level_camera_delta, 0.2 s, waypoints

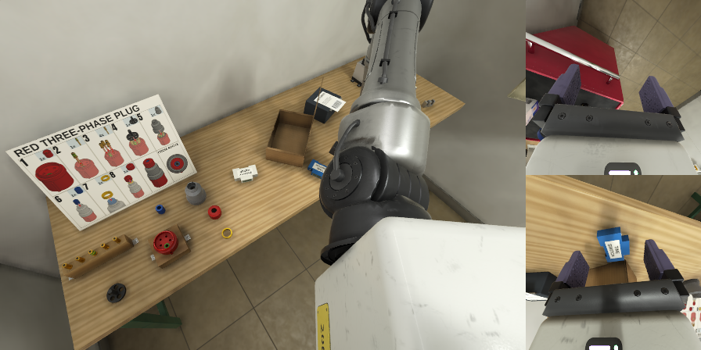R 255 692 486, -17 98 10, -50 0 -87, 88. L -270 507 -401, -10 99 11, 62 -2 78, 94. Base. Head -85 57. Camera 767, 0 84 54, 100 0 0

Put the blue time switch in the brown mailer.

R482521511500500500484 B500500500 E501500
